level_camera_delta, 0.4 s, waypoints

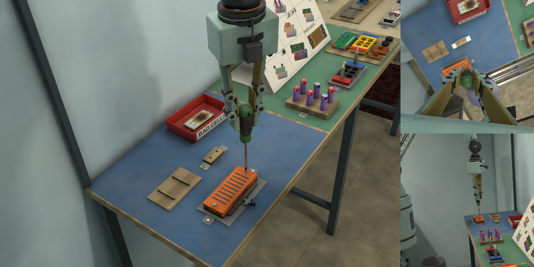R 50 572 750, 0 100 0, 95 0 32, 31. Base. Camera 771, -5 63 77, 100 8 0

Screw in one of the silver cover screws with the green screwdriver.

R500502501500576501469 B500500500
